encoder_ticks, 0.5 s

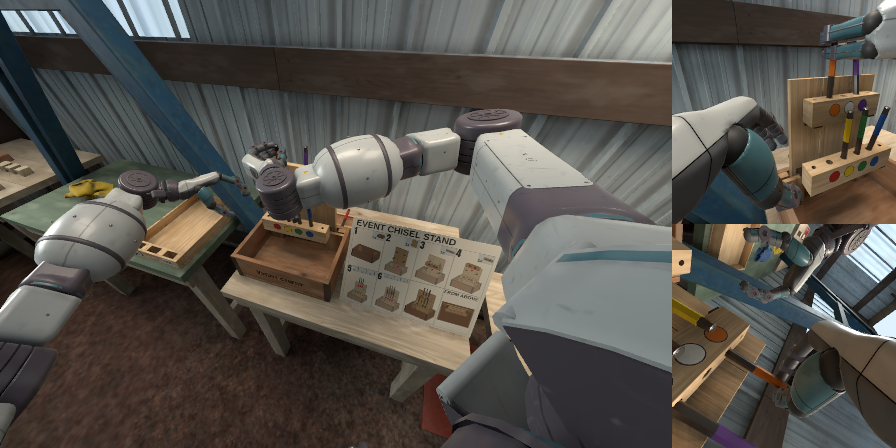R joints 96 50 -99 123 -10 -83 6, 740 -225 433, 70 -71 1, 71 70 -4, 9, tips 22 43 153, 30 72 154, 6 71 154. L joints 73 19 -56 59 114 -60 -34, 810 -77 259, -30 -56 -77, -53 77 -36, 69, tips 21 -13 153, 30 -102 154, 6 -103 154. Torso joints 552. Base. Head -32 44. Camera 121 -43 735, 61 -38 -69, -53 -85 0
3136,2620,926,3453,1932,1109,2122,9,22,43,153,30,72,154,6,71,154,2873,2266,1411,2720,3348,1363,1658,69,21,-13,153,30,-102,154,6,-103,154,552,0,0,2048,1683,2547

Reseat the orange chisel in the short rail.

3135,2620,926,3452,1929,1108,2123,16,22,39,153,30,76,154,6,76,154,2873,2266,1411,2720,3348,1363,1658,69,21,-13,153,30,-102,154,6,-103,154,552,0,0,2048,1683,2547
